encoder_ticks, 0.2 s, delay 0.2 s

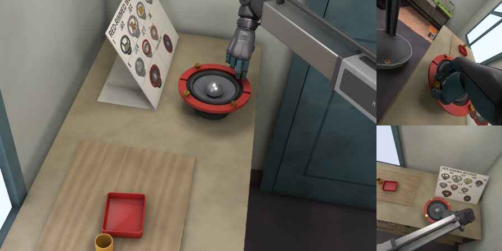R joints 41 85 307 26 -112 -133, 610 -407 115, -1 0 -100, -10 99 1, 23, tips 15 28 122, 24 67 123, 6 67 123, -9 30 77, -18 32 69. Torso joints 703. Base. Camera 366 818 1059, 23 -68 -70, -92 -37 7
2516,3015,307,2343,771,536,23,15,28,122,24,67,123,6,67,123,-9,30,77,-18,32,69,703,0,0,2048

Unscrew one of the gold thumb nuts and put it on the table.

2555,3010,245,2454,993,885,24,15,28,122,24,67,123,6,67,123,-9,32,78,-18,33,70,703,0,0,2048
